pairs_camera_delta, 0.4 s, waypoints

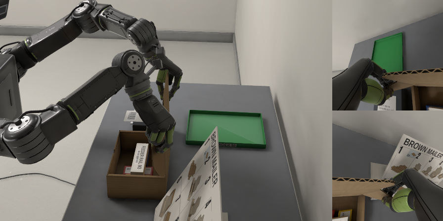R -23 88 1312, -13 84 53, 81 40 -43, 0, tips 14 42 124, 24 54 125, 6 57 125, -10 40 58, -21 40 52. L 1 -44 1576, -14 91 39, -89 5 -45, 0, tips 13 -38 124, 24 -49 125, 6 -52 125, -10 -42 57, -22 -42 51. Base. Camera 1723, 1 -89 -46

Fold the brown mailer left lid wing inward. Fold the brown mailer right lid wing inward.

R: position x=-11 y=-7 z=+17 rotation rx=+2.2 ry=+16.2 rz=+9.7 thumb thumb_x=+4 thumb_y=+17 thumb_z=-7 index index_x=-2 index_y=-9 index_z=-4 middle middle_x=+0 middle_y=-10 middle_z=-4 ring ring_x=+0 ring_y=+0 ring_z=-1 little little_x=+0 little_y=+0 little_z=+0 | L: position x=-13 y=+7 z=-14 rotation rx=-1.8 ry=-17.7 rz=-7.4 thumb thumb_x=+6 thumb_y=-17 thumb_z=-6 index index_x=-3 index_y=+7 index_z=-3 middle middle_x=-1 middle_y=+10 middle_z=-4 ring ring_x=+0 ring_y=-1 ring_z=-1 little little_x=+0 little_y=+0 little_z=-1 | base forward=+0 left=+0 turn_left=+0.0
